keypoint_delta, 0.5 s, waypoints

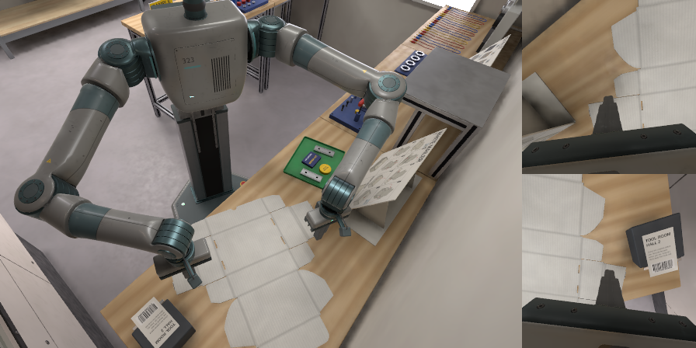R -163 836 268, -1 100 1, -91 0 -41, 0. L 229 880 425, -1 100 1, -91 0 -41, 0. Base. Camera 954, 3 79 61, 100 -4 0

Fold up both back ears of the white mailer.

R516566478502499498502499498 L501521491501501499501501499 B500500500
